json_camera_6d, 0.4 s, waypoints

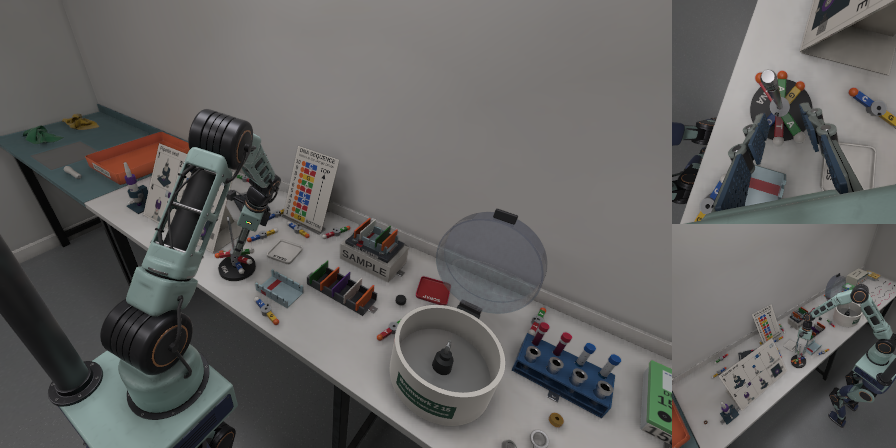R -312 65 1191, -41 66 63, 9 -66 75, 47. Base. Camera 1687, 2 -81 -58
{"arm": {"position": [-0.312, 0.065, 1.191], "rotation": [-0.908, -0.361, -0.212, 0.086, -0.657, 0.749], "gripper": 0.047}, "base": [0.000, 0.000, 0.000]}

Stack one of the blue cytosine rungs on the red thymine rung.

{"arm": {"position": [-0.157, 0.054, 1.215], "rotation": [-0.853, -0.514, 0.095, 0.411, -0.547, 0.730], "gripper": 0.047}, "base": [0.000, 0.000, 0.000]}
